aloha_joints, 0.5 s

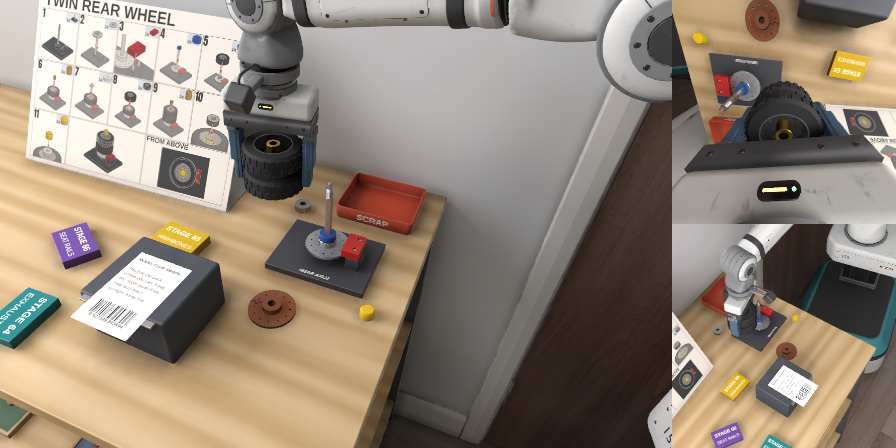R joints 19 46 55 0 78 72, 711 -221 135, 1 0 -100, 100 -1 1, 83. Torso joints 317. Camera 553 304 492, 10 -77 -63, -99 -17 4
[0.327, 0.808, 0.966, 0.000, 1.358, 1.252, 0.75, 0.317]

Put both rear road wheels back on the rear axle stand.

[0.332, 0.736, 1.038, 0.002, 1.365, 0.880, 0.66, 0.317]
